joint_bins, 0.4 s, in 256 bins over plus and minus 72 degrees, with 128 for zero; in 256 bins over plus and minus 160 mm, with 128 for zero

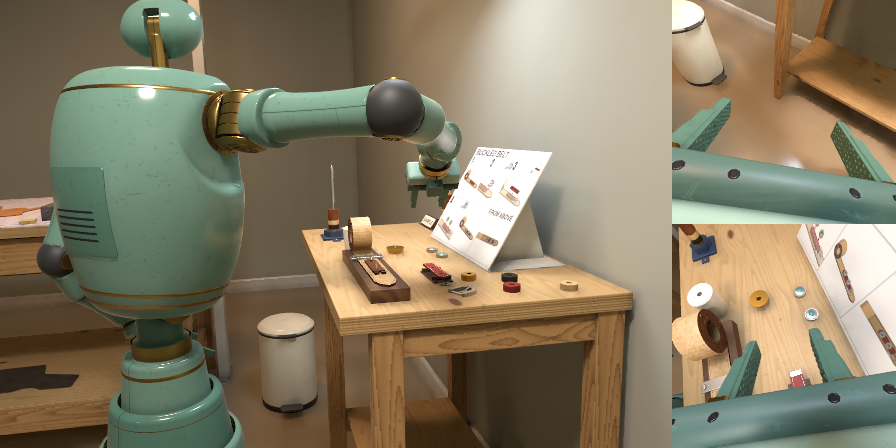R joints 79 97 -83 113 -80 42 -44, 459 -417 1022, 59 42 -69, 58 -81 0, 54. L joints -22 4 1 75 134 -21 -137, 295 226 599, 81 -22 -54, -33 -94 -12, 110. Torso joints 339. Base. Camera -703 -976 1201, 80 57 -17, 57 -82 -4

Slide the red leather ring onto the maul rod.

125 139 115 115 155 117 102 125 128 128 128 128 128 128 128 255 128 128 128 128
